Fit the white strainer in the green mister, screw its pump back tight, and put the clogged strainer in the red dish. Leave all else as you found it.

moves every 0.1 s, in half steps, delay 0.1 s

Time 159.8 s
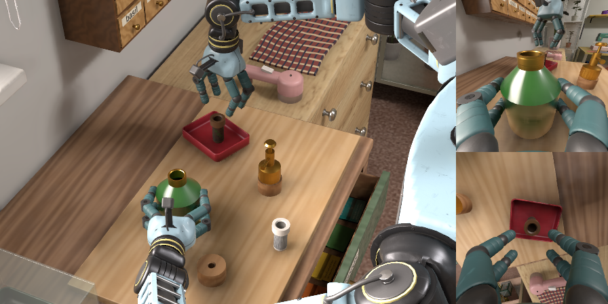C542 R496736558497600500423498564048t518468631i519532631m481532631r481467631e574673545 L474752499509516598600500490076t519544631i519452631m481453631r481545631e485703381

R543456386499486498500
R547478373499486498500
R549490370501486497500
R549494367501486497500
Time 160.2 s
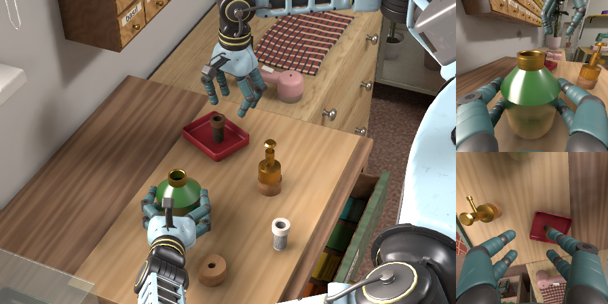C542 R503728541497600500418498558048t518468631i519532631m481532631r481467631e581671547 L474752499509516598600500490076t519544631i519452631m481453631r481545631e485703382

R549496367498486497500
R548498365498486497500e500494500
R549500367498486497500
R549500367498486497500
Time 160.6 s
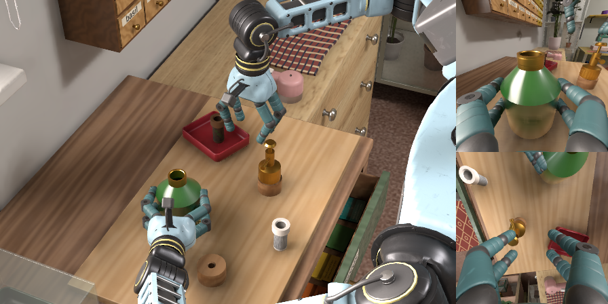C542 R510728519498600501414498551048t518468631i519532631m481532631r481467631e582670547 L474752499509516598600500490076t519544631i519452631m481453631r481545631e485703382

R549504367498484497500
R550512368498484497500
R545532382499486498500
R539558401499486498500
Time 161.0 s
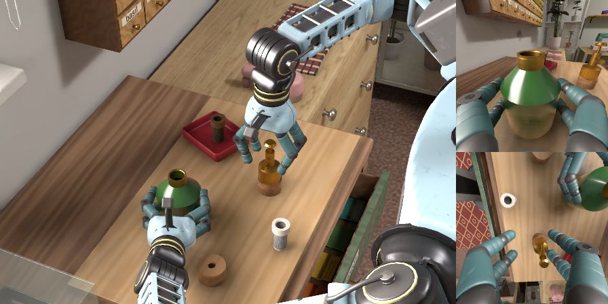C542 R518729498499600501410499543048t518468631i519532631m481532631r481467631e576671546 L474752499509516598600500490076t519544631i519452631m481453631r481545631e485703382

R528572428499488498500
R517570457497490499500
R509552477497494499500
R506530491e492506496
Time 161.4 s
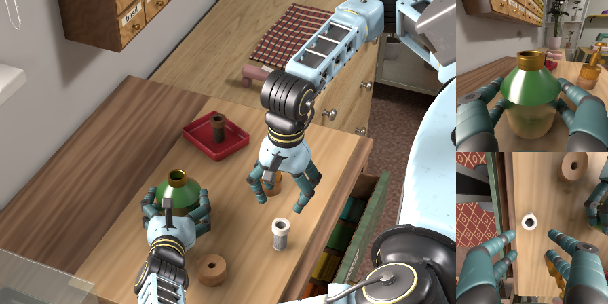C542 R522739487500600501407500538048t518468631i519532631m481532631r481467631e572674544 L474752499509516598600500490076t519544631i519452631m481453631r481545631e485703382

Re496498498
hold
hold
hold
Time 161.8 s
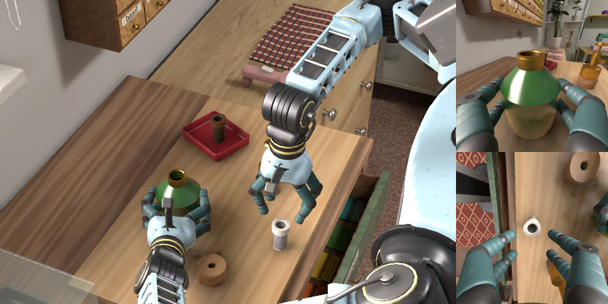C542 R522742486500600500407500537048t518468631i519532631m481532631r481467631e571675544 L474752499509516598600500490076t519544631i519452631m481453631r481545631e485703382

hold
hold
R501498497
R498498497
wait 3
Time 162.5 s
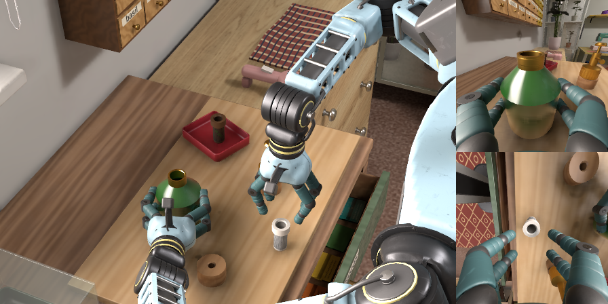C542 R522742486500600500407500537048t518468631i519532631m481532631r481467631e571675544 L474752499509516598600500490076t519544631i519452631m481453631r481545631e485703382

hold
R504516499
R506534501
R504546502
R503546501
